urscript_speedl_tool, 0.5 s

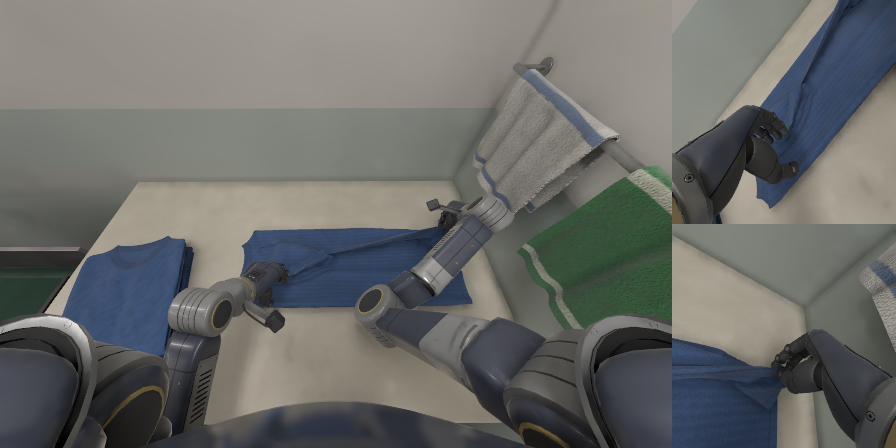R 342 578 400, 0 100 0, 33 0 94, 0, tips 16 46 122, 28 53 125, 4 54 125, -13 49 121, -28 51 109. L -152 565 194, 0 100 0, -33 0 -94, 45, tips 15 -17 124, 21 -77 125, 4 -77 125, -13 -77 121, -28 -79 109. Base. Head 0 54. Camera 1455, 0 81 58, 100 0 0

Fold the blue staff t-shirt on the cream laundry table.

speedl(in_tool([0.006, 0.059, -0.038, 0.01, 0.00, -0.13]), a=5) # right
rq_move(255) # right
set_thumb([0.000, 0.000, 0.000]) # right
set_index([-0.001, -0.001, -0.001]) # right
set_middle([0.000, 0.000, 0.000]) # right
set_ring([0.000, 0.000, 0.000]) # right
set_little([0.000, 0.000, 0.000]) # right
speedl(in_tool([0.000, 0.000, 0.000, 0.00, 0.00, 0.00]), a=5) # left
rq_move(134) # left
set_thumb([0.000, 0.000, 0.000]) # left
set_index([0.000, 0.000, 0.000]) # left
set_middle([0.000, 0.000, 0.000]) # left
set_ring([0.000, 0.000, 0.000]) # left
set_little([0.000, 0.000, 0.000]) # left
set_base([0.000, 0.000, 0.000])
set_head([0.00, 0.00])
